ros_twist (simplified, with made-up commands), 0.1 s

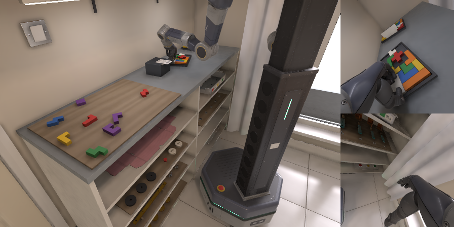R 220 -331 625, -1 0 -100, 100 1 -1, 96, tips 15 -12 123, 21 106 124, 4 106 125, -13 107 122, -28 104 102. L 517 330 893, 0 0 -100, -88 48 0, 15, tips 17 -26 106, 17 -68 107, 7 -43 74, -10 -40 66, -21 -39 60. Base. Camera -729 612 1327, 81 -16 -56, -22 -98 -4

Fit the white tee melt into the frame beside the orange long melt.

right_twist: {linear: {x: 0.000, y: 0.000, z: 0.000}, angular: {x: 0.00, y: 0.00, z: 0.00}}
right_gripper: {position: 0.096}
right_thumb: {thumb_x: 0.000, thumb_y: 0.000, thumb_z: 0.000}
right_index: {index_x: 0.000, index_y: 0.000, index_z: 0.000}
right_middle: {middle_x: 0.000, middle_y: 0.000, middle_z: 0.000}
right_ring: {ring_x: 0.000, ring_y: 0.000, ring_z: 0.000}
right_little: {little_x: 0.000, little_y: 0.000, little_z: 0.000}
left_twist: {linear: {x: 0.004, y: 0.006, z: 0.016}, angular: {x: 0.00, y: 0.00, z: 0.00}}
left_gripper: {position: 0.015}
left_thumb: {thumb_x: 0.000, thumb_y: 0.000, thumb_z: 0.000}
left_index: {index_x: 0.000, index_y: 0.000, index_z: 0.000}
left_middle: {middle_x: 0.000, middle_y: 0.000, middle_z: 0.000}
left_ring: {ring_x: 0.000, ring_y: 0.000, ring_z: 0.000}
left_little: {little_x: 0.000, little_y: 0.000, little_z: 0.000}
cmd_vel: {linear: {x: 0.000, y: 0.000}, angular: {z: 0.00}}
